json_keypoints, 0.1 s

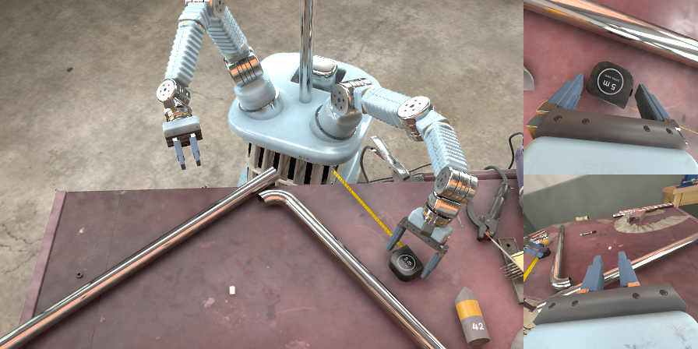R 643 -55 148, 76 64 -13, 65 -76 0, 28. L 628 529 32, 51 -20 -84, -36 -93 0, 94. Camera 1308 509 1202, -53 -29 -80, -42 91 -5
{"right": {"points": [551.8, -132.2, 163.4, 627.2, -36.9, 147.9, 658.4, -73.9, 147.9]}, "left": {"points": [566.7, 552.7, 132.5, 607.4, 476.1, 32.0, 647.9, 582.4, 31.7]}}

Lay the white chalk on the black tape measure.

{"right": {"points": [551.6, -132.5, 163.3, 626.9, -37.2, 148.1, 658.2, -74.2, 148.1]}, "left": {"points": [539.7, 556.5, 169.0, 580.4, 479.8, 68.6, 620.8, 586.1, 68.1]}}
